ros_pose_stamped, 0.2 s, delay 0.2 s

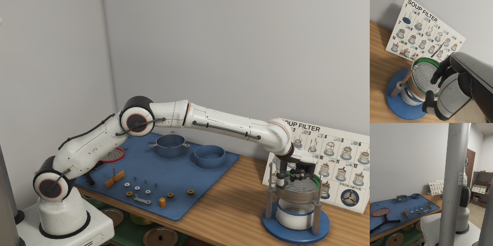R 681 -481 205, 2 1 -100, 100 -5 2, 9, tips 25 45 155, 25 89 157, 9 62 105, -14 57 94, -30 55 84. Base. Camera -419 -1119 1036, 62 66 -42, 71 -70 -4
pose: {position: {x: 0.6809, y: -0.4810, z: 0.2045}, orientation: {x: 0.725, y: 0.688, z: 0.012, w: 0.001}}
gripper: {position: 0.0089}
thumb: {thumb_x: 0.0247, thumb_y: 0.0450, thumb_z: 0.1547}
index: {index_x: 0.0253, index_y: 0.0888, index_z: 0.1565}
middle: {middle_x: 0.0088, middle_y: 0.0617, middle_z: 0.1054}
ring: {ring_x: -0.0139, ring_y: 0.0570, ring_z: 0.0937}
little: {little_x: -0.0303, little_y: 0.0555, little_z: 0.0841}
base: {forward: 0.0000, left: 0.0000, turn_left: 0.000}

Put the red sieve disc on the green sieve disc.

pose: {position: {x: 0.6810, y: -0.4818, z: 0.2162}, orientation: {x: 0.725, y: 0.689, z: 0.011, w: 0.001}}
gripper: {position: 0.0090}
thumb: {thumb_x: 0.0246, thumb_y: 0.0450, thumb_z: 0.1547}
index: {index_x: 0.0254, index_y: 0.0886, index_z: 0.1564}
middle: {middle_x: 0.0087, middle_y: 0.0621, middle_z: 0.1051}
ring: {ring_x: -0.0140, ring_y: 0.0571, ring_z: 0.0935}
little: {little_x: -0.0300, little_y: 0.0555, little_z: 0.0841}
base: {forward: -0.0001, left: -0.0001, turn_left: 0.000}
